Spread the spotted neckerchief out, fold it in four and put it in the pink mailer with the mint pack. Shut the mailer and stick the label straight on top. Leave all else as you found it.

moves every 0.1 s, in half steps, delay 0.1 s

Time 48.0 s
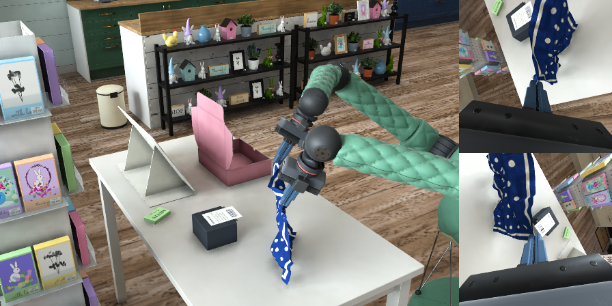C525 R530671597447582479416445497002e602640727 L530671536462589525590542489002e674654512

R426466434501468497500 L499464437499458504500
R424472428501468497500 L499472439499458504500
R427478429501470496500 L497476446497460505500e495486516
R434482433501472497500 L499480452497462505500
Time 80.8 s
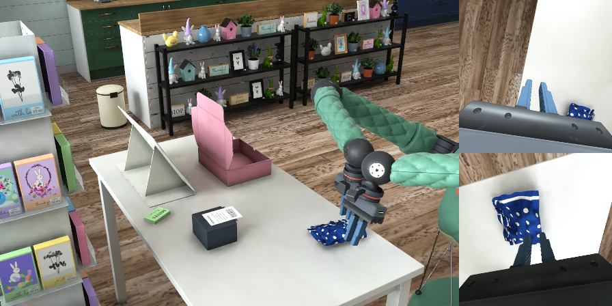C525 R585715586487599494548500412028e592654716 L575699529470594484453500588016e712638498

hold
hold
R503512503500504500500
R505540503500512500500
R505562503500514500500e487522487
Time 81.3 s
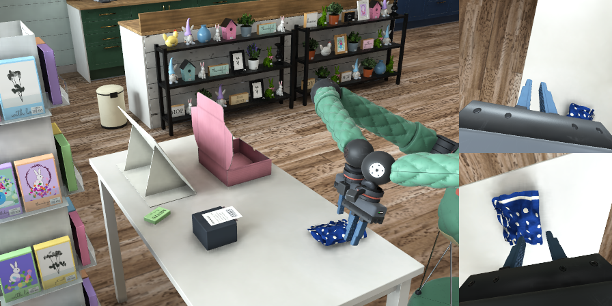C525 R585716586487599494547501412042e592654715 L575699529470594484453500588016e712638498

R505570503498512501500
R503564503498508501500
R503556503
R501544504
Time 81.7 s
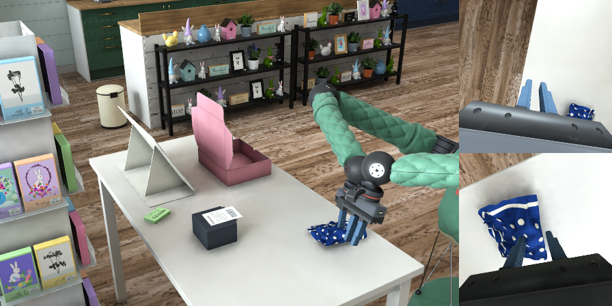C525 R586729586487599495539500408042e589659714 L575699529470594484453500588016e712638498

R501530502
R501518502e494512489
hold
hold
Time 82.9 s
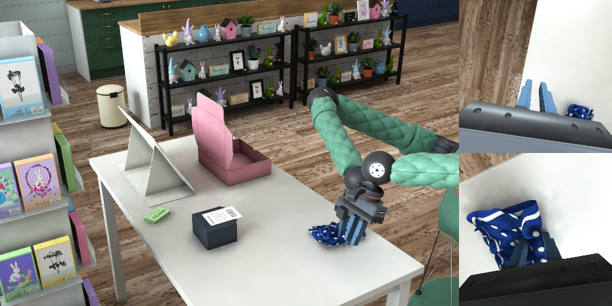C525 R586738586487599495538501408028e588661713 L575699529470594484453500588016e712638498

R503506501498500501490
R503506501498500501490
R503506501497500499494
R503506501499500498494
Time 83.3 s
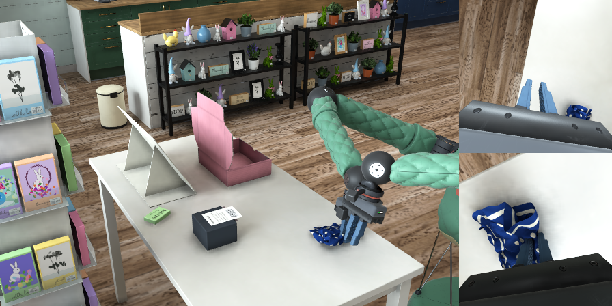C525 R586738586486599495538501408012e588661713 L575699529470594484453500588016e711638498

hold
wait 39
R501504502
R501498502
R503490501
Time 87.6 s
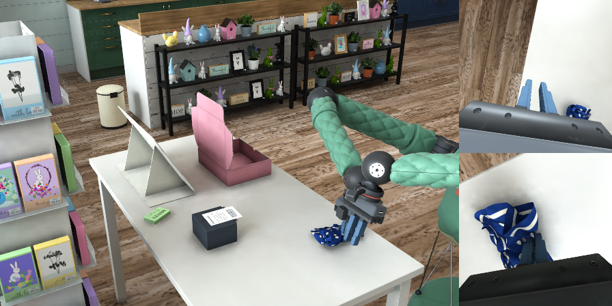C525 R586738586487599495538501408003e588661713 L575699529470594484453500588016e712638498

R503480501498500501495
R501474502
hold
hold
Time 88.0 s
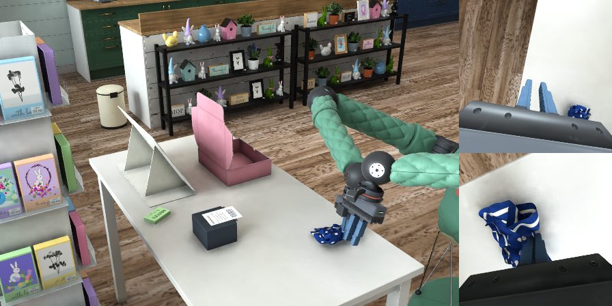C525 R586735586487599495538500408002e588660714 L575699529470594484453500588016e712638498

hold
hold
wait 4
R497472511 L521496500499502503500
R494446521 L541494497497502505500
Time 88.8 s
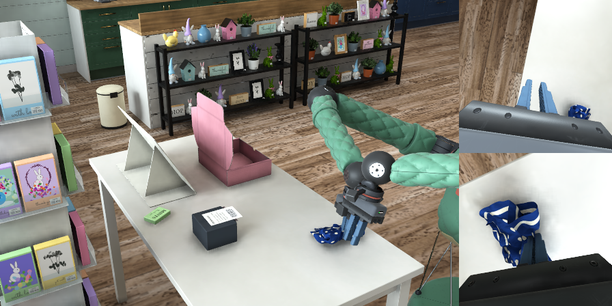C525 R586735586487599495538500408002e588660714 L575699529470594484453500588016e712638498

R493426525e511480522 L558490496496504508500
R492418528e513476519 L565490498496504508500e545532456
R491408524e514476517 L570494494496504508500e551542450
R488402516501500502500e516476510 L573496491497504509500e560530459
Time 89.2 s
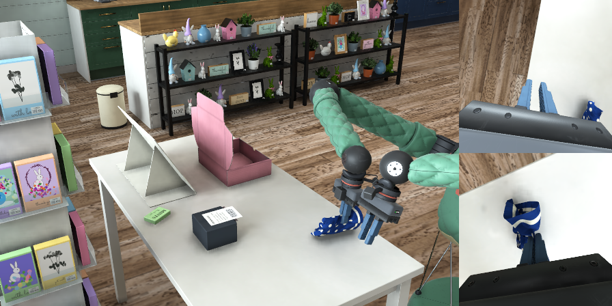C525 R584720591487599494538500408002e592655720 L586698528465592482455500589016e723640491

R494398508501498502500e516472499 L573492493497504509500e564520471
R499406503499498503500e514474491 L568490497496506508500
R499414498e513476487 L558492498496504506500
R499428498499498503500e510482486 L549496497496502506500
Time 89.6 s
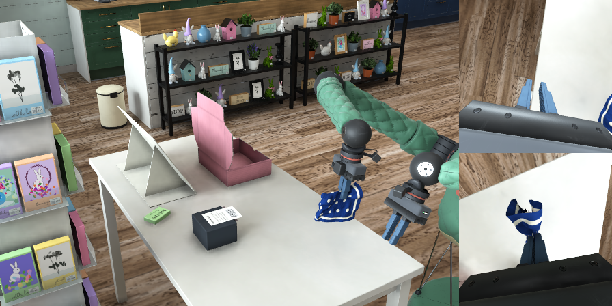C525 R583702593486599494539500408002e596648722 L600697526458589481458499591016e740645484

R497442499e508486487 L539496498497502505500e525536475
R498456501499500503500 L531496498499502503500e512546471
R500474500 L519496500e500530481
L507496502
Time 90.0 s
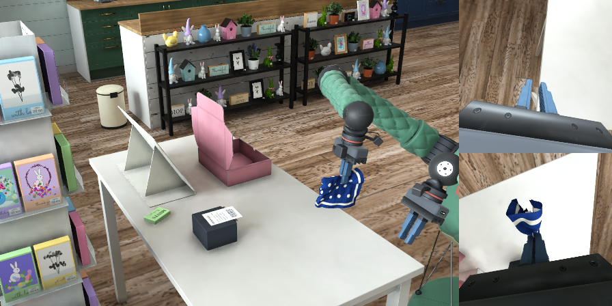C525 R582686592484598493540500408002e599643722 L610697525454587480460500592016e748651479

hold
R501498504
hold
hold
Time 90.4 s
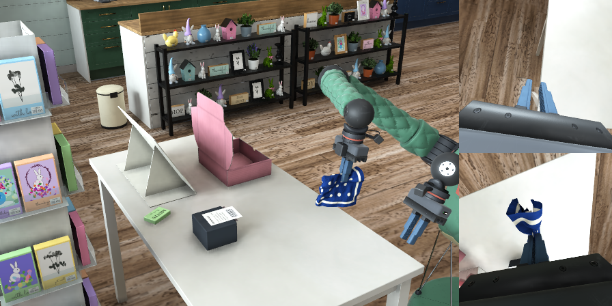C525 R582686592484598493540500408002e599642722 L611697525454587480460500592016e748652478

hold
hold
hold
B500499500
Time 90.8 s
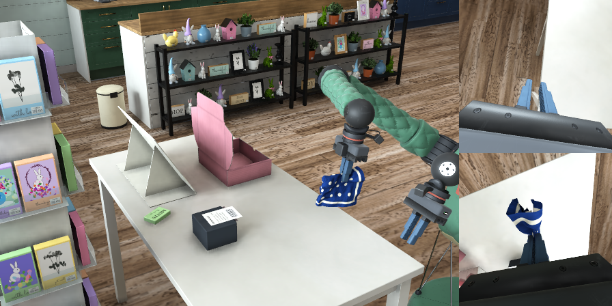C525 R582686592484598493540500408002e599642721 L611697525454587480460500592016e748652478

B500495500
B501488499
B502480497
B502472496
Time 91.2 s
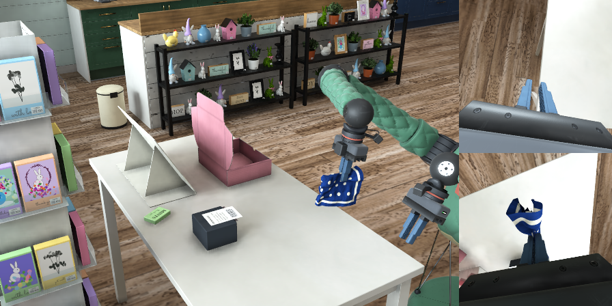C525 R582686593484598493540500408002e598642724 L611697526454587480460500592016e747652480

B502466495
B503460494
B503455494
B503449493
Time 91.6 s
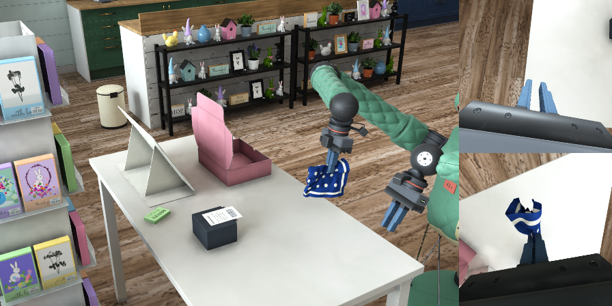C525 R573686610484598493538500408002e593642740 L601697543454587481461500592016e737652493

B504445492
B504439491
B504437491
B505432490
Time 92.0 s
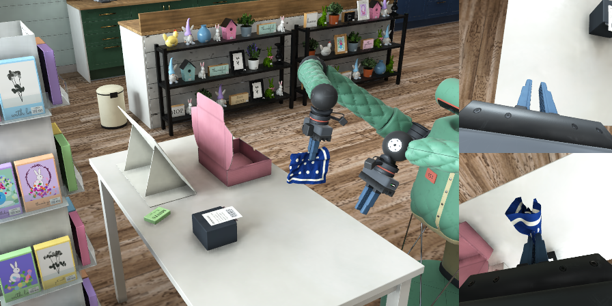C525 R561686635484598494536500407002e584642764 L588697567453587482464500593016e723652515

B505432490
B504429490
B504429490
B505427489
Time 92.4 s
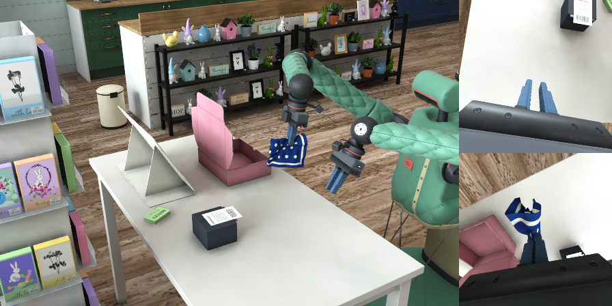C525 R547686667484598494534500406002e573642796 L571697599453587483466500594016e705652542

B505428489
B505430490
B504434491
B504437491
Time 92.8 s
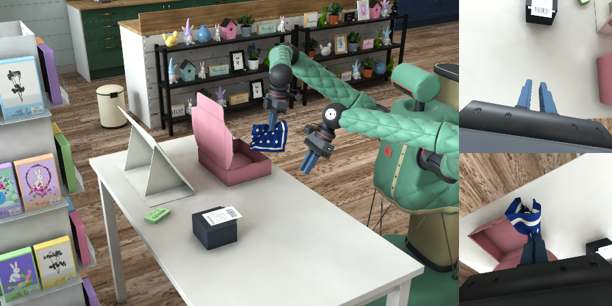C525 R533686702483598494531500405002e563642829 L555697633453587485469500595016e687652572

B504439491
L501496504 B504444492
B504447492
B503453493
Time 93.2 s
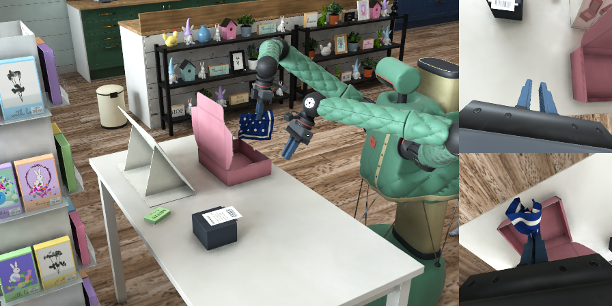C525 R522685731483598495528500404002e556642858 L543697662452587486472500596016e673652598

B502459494
B502464495
B502472496
B502478497
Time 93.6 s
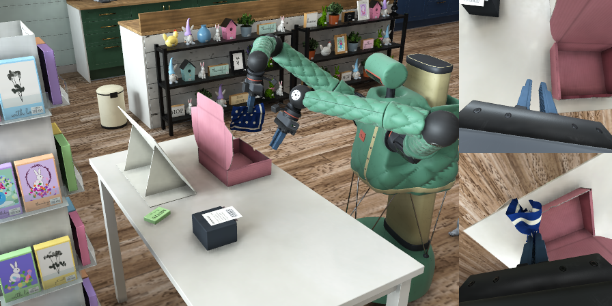C525 R515686753483598495526500404002e551642878 L534696683452587487474500596016e664652616

B501486498
B500493499
hold
hold
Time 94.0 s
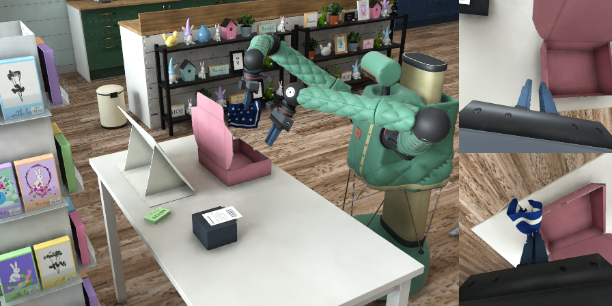C525 R513686760483598495526500403002e550642886 L531697690452587487474500597016e660652622

hold
hold
R499498504500500500500
hold
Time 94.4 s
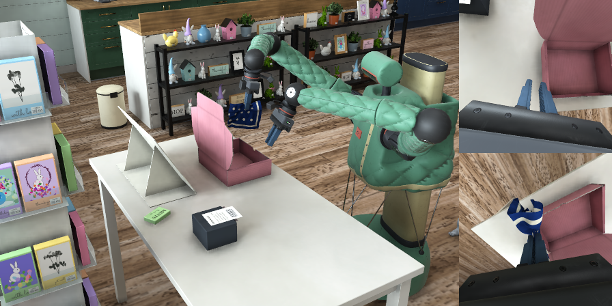C525 R513686760483598496526500403002e550642886 L531697690452587487474500597016e660652622

hold
R497498499 L501496496500500500540
R481504485500494500500 L498498469500502500540
R460510467499488498500 L495500434499504503540
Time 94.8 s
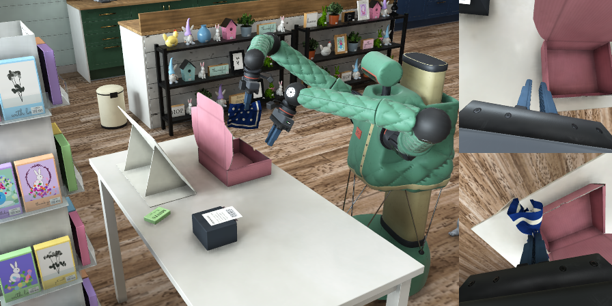C525 R512686760483598496526500403002e549642885 L531697689452587487474500597016e660653622

R447514454501484497500 L492500406499506503540e530544469
R442516451501482497500 L490500392499506503540e532546471
R442520451500482500500 L486498385499508504535e529550472
R443526453500484500500 L477498383499510504500e520546477
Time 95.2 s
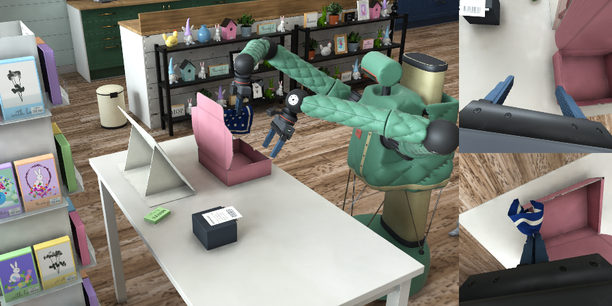C525 R502689750486599495536500407002e544647874 L530697670450586489478500598095e667661616

R453536459502486499500 L446500400499514504500e487534487
R466546467504488501500 L415504420498518507500e454518500
R482560478505492503500 L395508437498520507500e430508510
R501566483508498504500 L388506446499522509500e419504516
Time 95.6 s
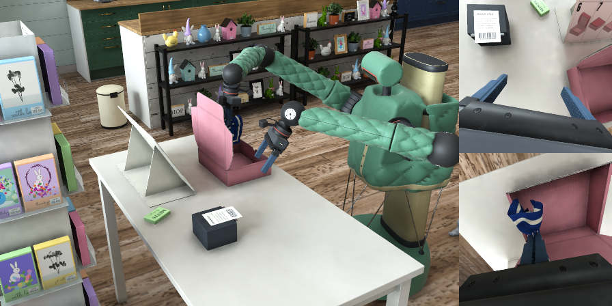C525 R491698740487599496547502412002e539653863 L518699647446584495489499599109e667669613

R515564476510500505500 L383504450499524509500e406508520
R523554467511500507500 L381506452499524509500e399514525
R527544460511500507500 L382516461501522508500e388520530
R528538455513500506500 L379526470500520506500
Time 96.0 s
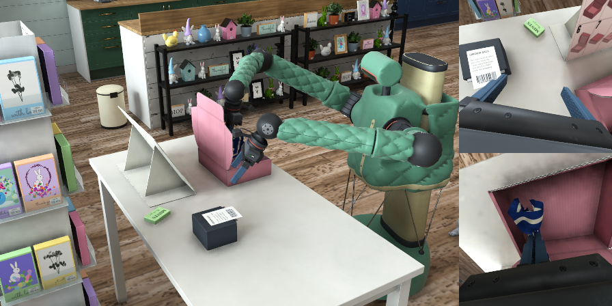C525 R493712734483599502547510412002e537655855 L493701634442581504507500600109e650670616

R524536457513500506500 L379534485499518504500
R525540460511500507500e501508426 L378542493499516504500
R521542468510500505500 L387542497499516503500
R520542472508500506500 L392538499499516503500
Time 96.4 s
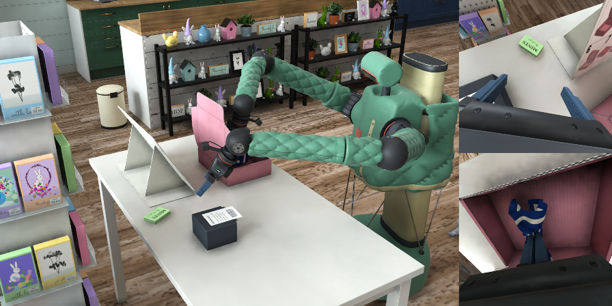C525 R498721724479597511546520414002e538655842 L467709628441580513521499598109e626676624

R516544478508500504500 L407532499501512502500
R513542483508500504500 L422528500501510502500
R510534486 L438520503499508503500
R510524491503500503500 L453514505499506503500
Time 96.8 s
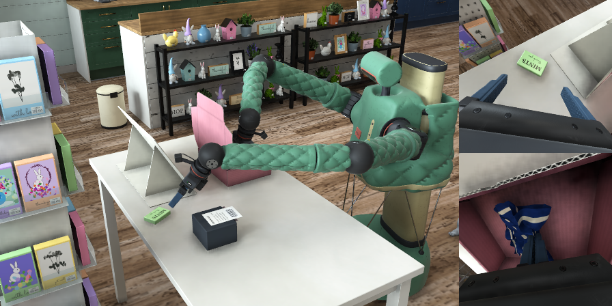C525 R501732719475595518546527415002e538657832 L446717626442579519531499595109e603685637

R505512496 L476504504
hold
L503494503
hold
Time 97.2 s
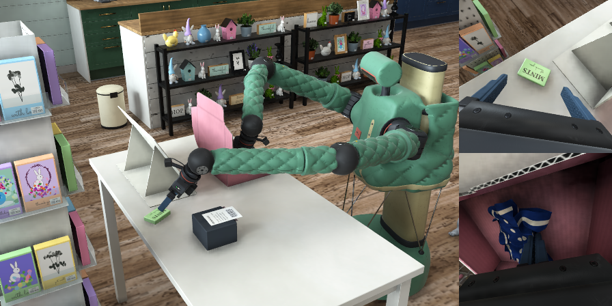C525 R502736717474595519545529416002e538659830 L439720626442579521534500594109e595689643

hold
hold
R501498504
R500496506
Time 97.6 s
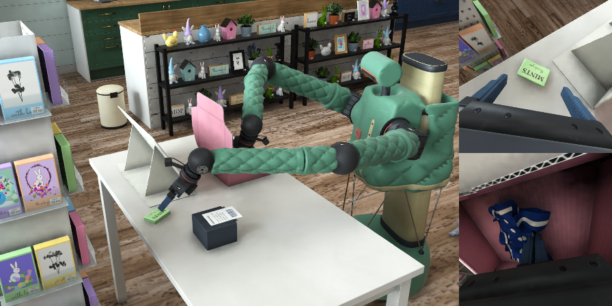C525 R502735717474595519545529416002e538659830 L439720626442579521534500594109e595689643

R499496504 L503494503500502500500
hold
hold
hold
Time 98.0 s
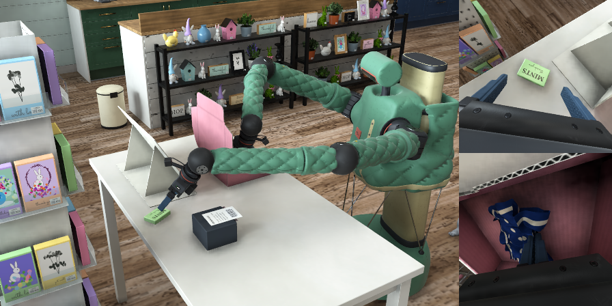C525 R502735717474595519545529416002e538659830 L439720626442579521534500594109e595689643

R503496503500500500520 L499502504
R503490503 L494508506
R501462502 L492510509
R501430502e511484490 L492510509
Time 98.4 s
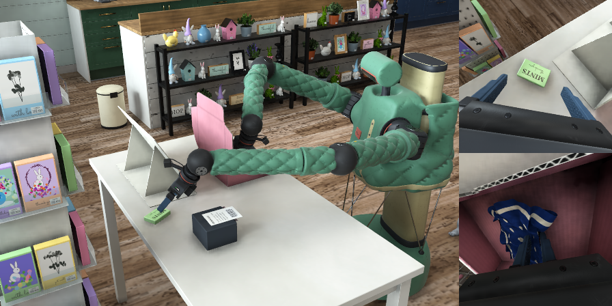C525 R502735718474595519545529416022e538659830 L438721626442579521534500594109e594690644

R501406504e516474491 L494508506
R501398508497502499500e515474495 L494508506
R491416539495516497500 L494508506
R482438569490532495500 L494512508
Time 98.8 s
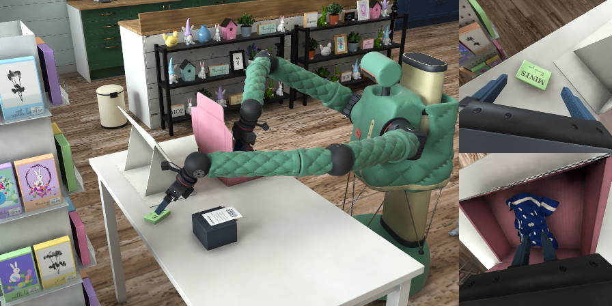C525 R502717718475595519545529415022e542651832 L436724627442579521534500594109e591691646

R477454590485544494500 L492510509
R476468594485548492500 L492508509
R476472596485550492500e492506574 L492510507
R475470597485550492500e496504577 L493512504
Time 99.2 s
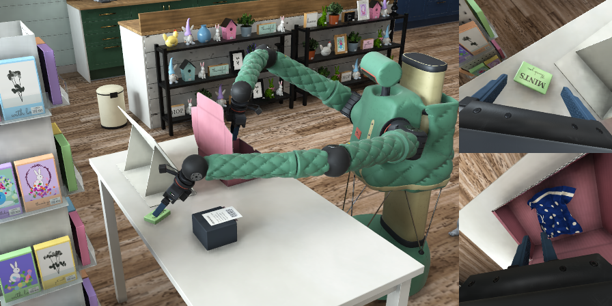C525 R497707735484597516519519404022e542648849 L434727628443579521535500594109e589693648

R475468597485550492500e498508578 L496510506
R475470598485550492500e499514580 L496508506
R476472594485548492500e501516575 L494508508
R473472593485550494500e505514572 L496506508
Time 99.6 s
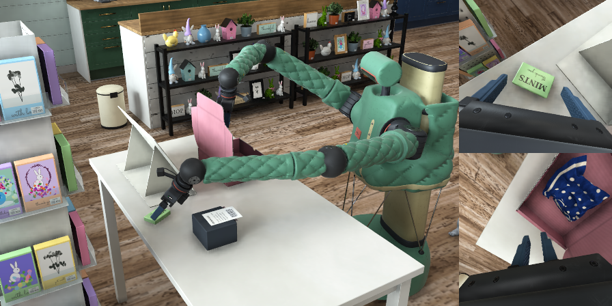C525 R492702753494599509486508401022e543647869 L432730629442579521534500594109e586695651

R477476577488560495500e507508554 L498506507
R482480556490572495500e507502535 L497506505
R489486537492576496500e506498517 L499506504
R490490526493580498500e507494508 L499506504
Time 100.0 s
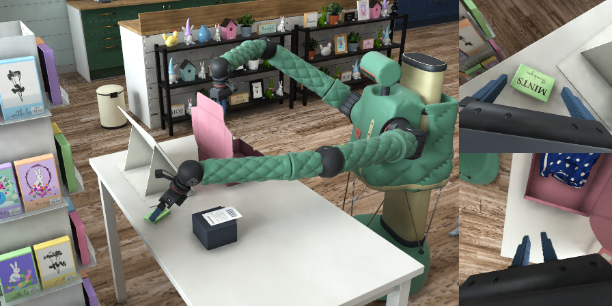C525 R486696772501600499440500420022e546647885 L430733630442579521534500594109e584697653

R490492522495582497500e508492504 L498504507
R489490525494584496500e509488503 L498504507
R489490525492580496500e510490505 L500502506
R491490518489580499500e511490509 L502500506
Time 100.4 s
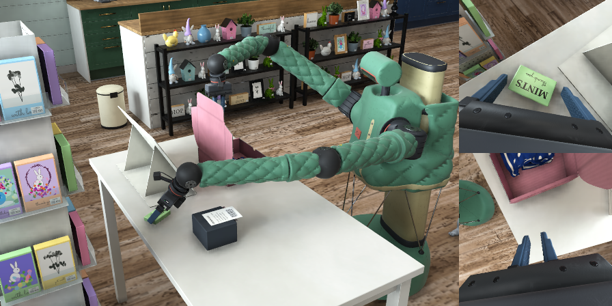C525 R483695777501600495407499463022e550643889 L428735630443579521534500594109e582698655

R495488504482578504500e511490515 L502500506
R498486492473578509500e516488524 L503500503
R496488489468576511500e521486525 L504502505
R497486490470570510500 L502502506
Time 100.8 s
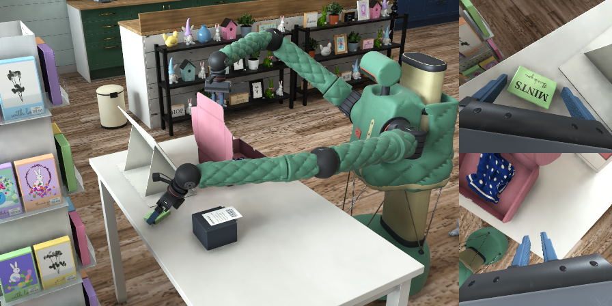C525 R481693779492598482405498530022e556638895 L427736631442579521535500594109e581699656

R500490494482544508500
R502496499
hold
hold
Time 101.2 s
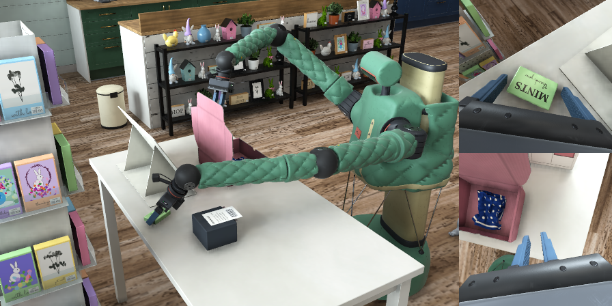C525 R481691777479594473420500560022e561634899 L427737631442579521534500594109e580700657

hold
hold
hold
R504496501
hold
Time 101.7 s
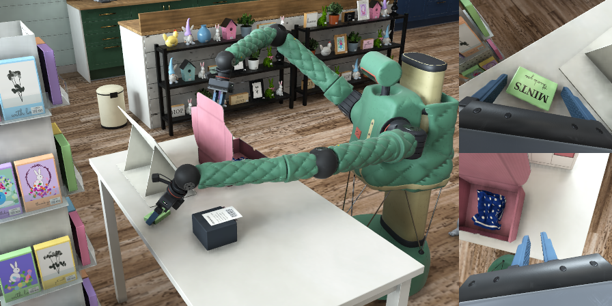C525 R480692777479594473420500559022e561634899 L427737631442579521534500594109e580700657

hold
hold
L508496504500502500471
hold
hold
